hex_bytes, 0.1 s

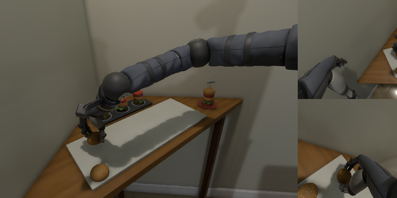R -185 369 440, -1 100 0, -86 -1 50, 47, tips 15 13 124, 24 74 126, 6 75 125, -10 41 63, -21 39 57. L -252 118 158, 0 100 0, 91 0 -40, 96, tips 15 12 123, 21 -106 124, 4 -106 125, -13 -107 122, -28 -104 102. Camera 443, -1 47 88, 100 1 0

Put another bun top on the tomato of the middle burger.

70185B7B6800800800ABD800800800800800800800800800800800800800800800800800800800800800000800800800800800800800800800800800800800800800
